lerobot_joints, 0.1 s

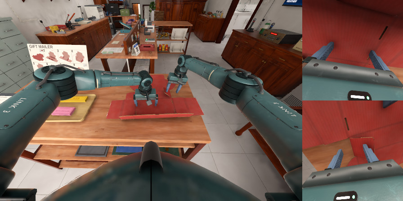R joints 82 11 -91 32 98 -79 17, 638 -144 43, 0 18 -98, -4 98 18, 62. L joints 87 12 -106 74 84 -70 66, 538 31 16, 15 0 -99, -2 100 0, 110. Torso joints 375. Base. Head 0 46. Camera 108 0 484, 70 0 -71, 0 -100 0
{"right_j1.pos": 82.1, "right_j2.pos": 11.3, "right_j3.pos": -90.5, "right_j4.pos": 32.2, "right_j5.pos": 97.7, "right_j6.pos": -78.8, "right_j7.pos": 17.0, "right_grip.pos": 56, "left_j1.pos": 86.8, "left_j2.pos": 12.0, "left_j3.pos": -105.9, "left_j4.pos": 73.8, "left_j5.pos": 83.5, "left_j6.pos": -69.6, "left_j7.pos": 65.8, "left_grip.pos": 100, "t1.pos": 374.6, "forward.pos": 0.0, "left.pos": 0.0, "turn_left.pos": 0.0, "pan.pos": 0.0, "tilt.pos": 45.6}

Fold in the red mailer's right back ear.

{"right_j1.pos": 81.5, "right_j2.pos": 3.5, "right_j3.pos": -93.9, "right_j4.pos": 25.1, "right_j5.pos": 93.5, "right_j6.pos": -79.0, "right_j7.pos": 18.8, "right_grip.pos": 57, "left_j1.pos": 85.5, "left_j2.pos": 11.7, "left_j3.pos": -106.5, "left_j4.pos": 73.1, "left_j5.pos": 83.4, "left_j6.pos": -68.8, "left_j7.pos": 65.0, "left_grip.pos": 100, "t1.pos": 373.8, "forward.pos": 0.0, "left.pos": -0.1, "turn_left.pos": 0.0, "pan.pos": 0.0, "tilt.pos": 45.5}
